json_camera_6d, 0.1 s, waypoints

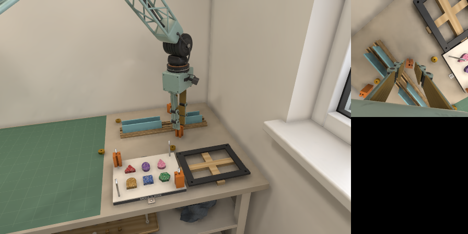R 16 21 1050, 2 87 48, -51 43 -75, 39. Base. Camera 1404, -3 -87 -48
{"arm": {"position": [0.016, 0.021, 1.050], "rotation": [0.859, 0.230, -0.457, -0.511, 0.427, -0.746], "gripper": 0.039}, "base": [0.000, 0.000, 0.000]}

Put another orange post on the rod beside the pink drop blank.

{"arm": {"position": [0.018, 0.042, 1.063], "rotation": [0.859, 0.229, -0.458, -0.511, 0.430, -0.744], "gripper": 0.039}, "base": [0.000, 0.000, 0.000]}
